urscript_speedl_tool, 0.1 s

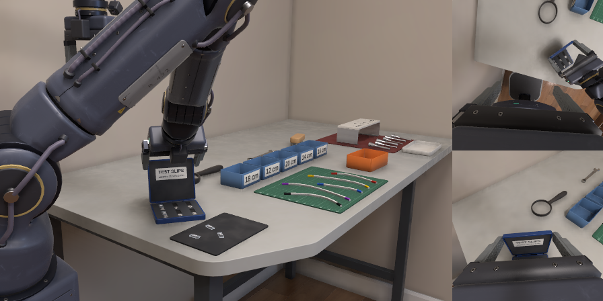R -119 258 978, -20 67 72, 96 0 28, 104. L -277 70 970, 0 100 0, 90 0 -44, 110. Camera 358, 0 23 97, 100 -1 0

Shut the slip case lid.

speedl(in_tool([-0.061, -0.001, -0.066, 0.04, 1.05, -0.03]), a=5) # right
rq_move(21) # right
speedl(in_tool([0.000, 0.000, 0.000, 0.00, 0.00, 0.00]), a=5) # left
rq_move(0) # left
